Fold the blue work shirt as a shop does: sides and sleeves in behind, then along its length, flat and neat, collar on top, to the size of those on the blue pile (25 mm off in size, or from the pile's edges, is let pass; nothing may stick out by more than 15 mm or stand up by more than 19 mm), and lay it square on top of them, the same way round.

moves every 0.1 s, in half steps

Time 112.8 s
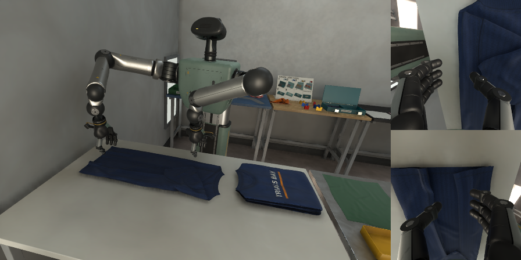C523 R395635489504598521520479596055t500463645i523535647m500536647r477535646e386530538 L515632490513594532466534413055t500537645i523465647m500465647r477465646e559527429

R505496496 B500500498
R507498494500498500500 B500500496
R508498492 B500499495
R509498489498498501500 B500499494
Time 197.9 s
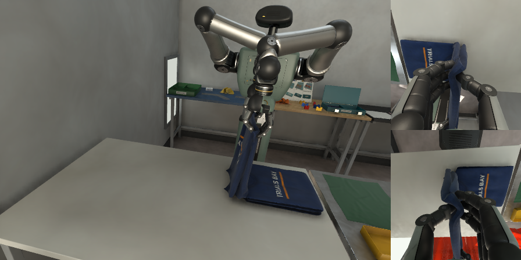C523 R576575476500600500598500482004t500493642i523507645m500515647r477506644e514477508 L566576428500600500402500518006t500508642i523489645m500485646r477489645e633485461

R540508495 L542508495
R540508495 L540508495
R540510495 L538510496
R538510496e541504483 L538510496
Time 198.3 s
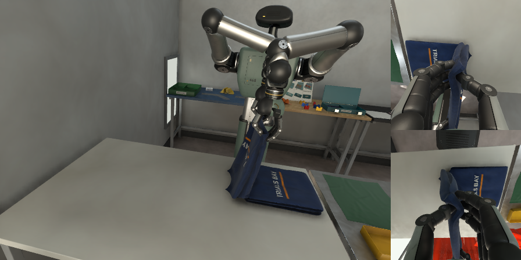C523 R584577474500600500598500482004t500493642i523507645m500515647r477506644e522479503 L575578426500600500402500518006t500508642i523489645m500485646r477489645e641485458

R539512498501500502500 L538512496501500502500
R539514498 L540514495
R538516496 L540516493
R536516494498500501500 L536516494
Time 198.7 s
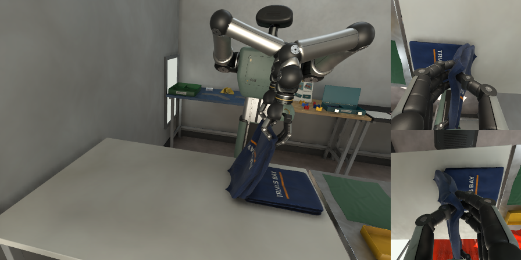C523 R593581472499600501598501482004t500493642i523507645m500515647r477506644e531480500 L583581425499600500402499518006t500508642i523489645m500485646r477489645e649487456

R534516497 L534516495501500502500
R533518499501500502500 L534516497
R534518497 L534518497
R534518497 L534520495
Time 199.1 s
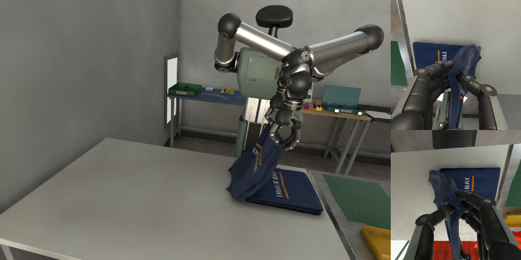C523 R601585471498600501598503481004t500493642i523507645m500515647r477506644e539483496 L591585423498600500402498518006t500508642i523489645m500485646r477489645e657488455

R532520497 L532520497
R531522498 L531522498501500502500
R531522498498500501500 L530522496
R529522500 L531522498
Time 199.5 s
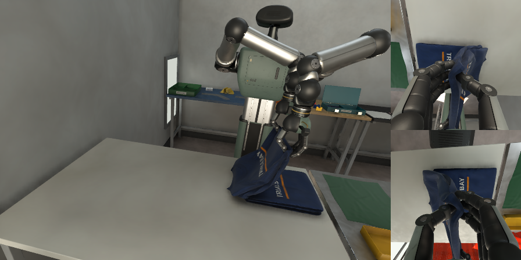C523 R608590469497600501598503481004t500493642i523507645m500515647r477506644e547487494 L598591422497600501402497518006t500508642i523489645m500485646r477489645e663491453

R525520499 L525518499
R518516499500500500500 L518514499
R511510501 L511510501
R505506503 L507506502
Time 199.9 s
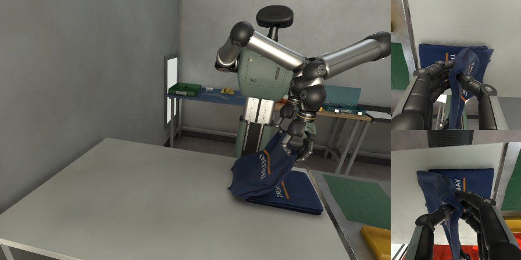C523 R612594468497600501598503482004t500493642i523507645m500515647r477506644e552490492 L603594421497600501402497519006t500508642i523489645m500485646r477489645e667493453

R503502503e511498501
hold
L499498502
hold
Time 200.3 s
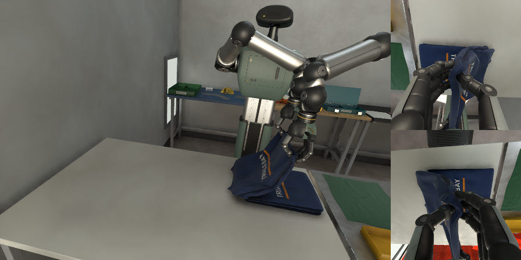C523 R613594468497600501598503481004t500493642i523507645m500515647r477506644e553490493 L603595421497600501402497518006t500508642i523489645m500485646r477489645e667493453

hold
hold
R497498505 L497496503
hold
L497496503
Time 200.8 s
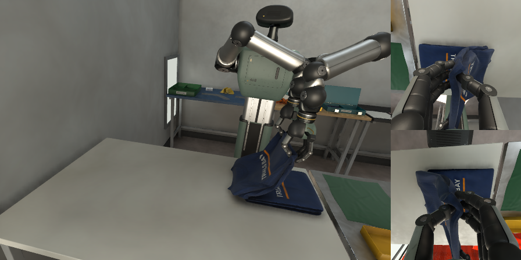C523 R613594468497600501598503482004t500493642i523507645m500515647r477506644e552490493 L603595421497600501402497518006t500508642i523489645m500485646r477489645e667493453

hold
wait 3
R497498503
R494498502 L497498503 B499501500
R492498500 L494498500 B498503499
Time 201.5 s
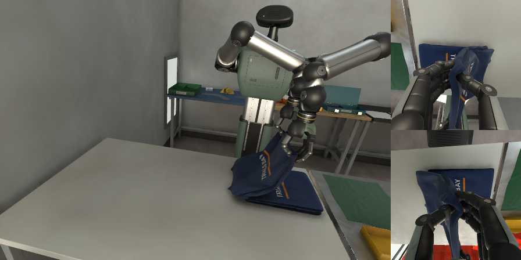C523 R612594468497600501598503482004t500493642i523507645m500515647r477506644e552490493 L603595421497600501402497518006t500508642i523489645m500485646r477489645e667493453

R492498500 L492498500 B497505499
R492498500 L491498498501498502500 B496506498
R489498499501498502500 L489498497 B494506498
R484498496 L484498496 B493508498
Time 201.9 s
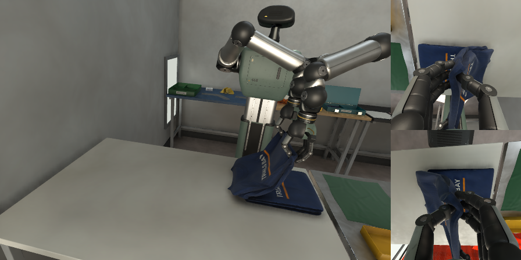C523 R613594468497600501598504482004t500493642i523507645m500515647r477506644e553489494 L603595421496600501402496518006t500508642i523489645m500485646r477489645e667494453

R480496495 L482496496 B493509497
R478496496 L482496496498498501500 B493510497
R478498494500498500500 L481498493 B492510497
R477500492 L479500491500498500500 B491511496
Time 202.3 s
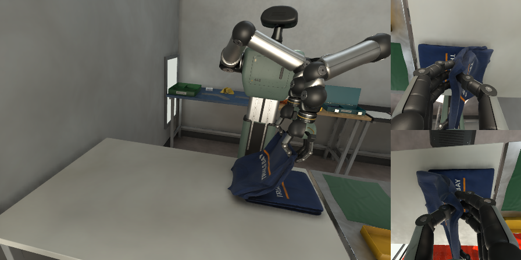C523 R612594468496600501598504482004t500493642i523507645m500515647r477506644e555489496 L603595421496600501402496518006t500508642i523489645m500485646r477489645e667494454

R478498494 L479498493 B491512496
R476496494498498499500 L479496493 B490513496
R475498492 L477496492500498500500 B490513496
R475498492500498500500 L477498492 B490513496
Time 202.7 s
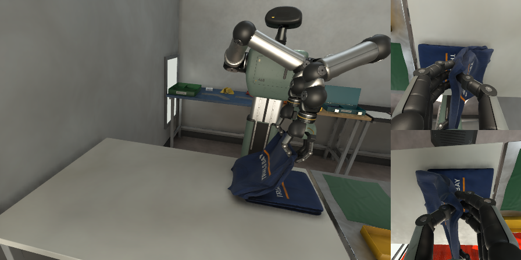C523 R613594468497600500598503482004t500493642i523507645m500515647r477506644e556489500 L603595421496600501402496518006t500508642i523489645m500485646r477489645e667495455

R476498494 L477498492498498501500 B490513496
R475498492 L479500491 B490512496
R478498494500498500500 L479498493500498500500 B491512496
R476498494 L478498494 B491512497
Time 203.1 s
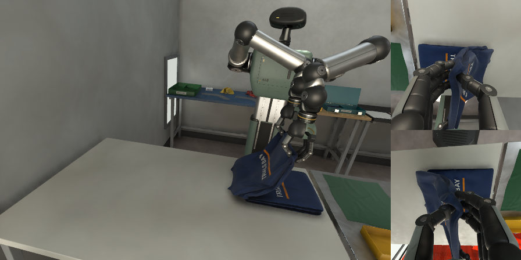C523 R613594468497600501598503482004t500493642i523507645m500515647r477506644e558488503 L603595421496600501402496518006t500508642i523489645m500485646r477489645e667496457

R478498494 L480498495 B491511497
R479498493 L484498494500498500500 B492510497
R482498495498498501500 L484496494 B493510497
R484498496 L486498495 B494508497
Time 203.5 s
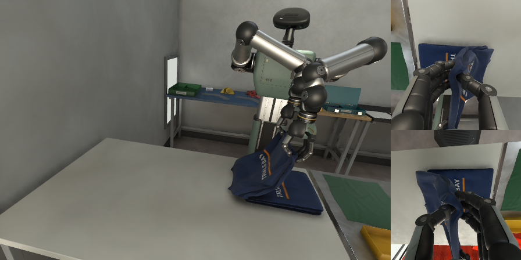C523 R613594468497600500598503482004t500493642i523507645m500515647r477506644e560488506 L603595421496600501402496518006t500508642i523489645m500485646r477489645e667497459

R487498497500498500500 L489498497 B494507497
R487498497 L487498497498498501500 B495506498
R489498499 L490498501 B496505499
R494498502 L496498501 B497503499
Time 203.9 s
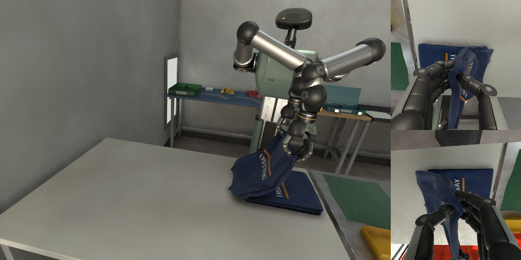C523 R613594468497600501598503482004t500493642i523507645m500515647r477506644e562488508 L603595421496600501402496518006t500508642i523489645m500485646r477489645e667498460

L496498501
R495498504 L494498502m500514495 B500501500
R492498502e502496501 L492498502 B500501500
R492498502 L494498502 B499502499
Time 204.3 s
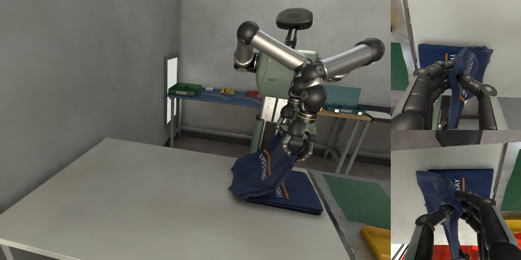C523 R612594468497600501598503482004t500493642i523507645m500515647r477506644e562488508 L602595421496600500402496518006t500508642i523489645m500485646r477489645e666498461

R495498504 L495498504 B499504499
R493498504 L495496504 B498506498
R490498503500498500500 L492496502500498500500 B497507498
R488498501 L490498503 B497508497
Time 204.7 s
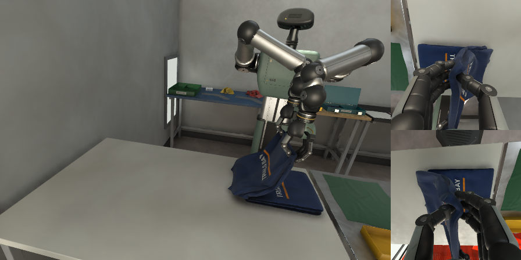C523 R612594469497600501598503482004t500493642i523507645m500515647r477506644e562487509 L602595421496600501402496518006t500508642i523489645m500485646r477489645e666499461

R484496502 L488498503 B497510497
R482498503 L486498502500498500500 B497511497
R482498501500498500500 L484498500 B496512496
R482498501 L484498502500498500500 B496512496
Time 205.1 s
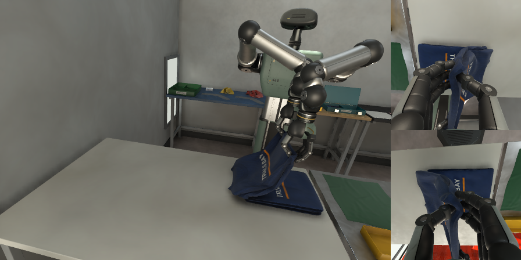C523 R612594468497600501598503482004t500493642i523507645m500515647r477506644e564487511 L602595421496600501402496518006t500508642i523489645m500485646r477489645e666499461

R478498504501498502500 L482498503 B495513496
R478498504 L482498503500498500500 B495514496
R478498502500498500500 L480498503500498500500 B495515495
R478498502 L482498501 B495515495
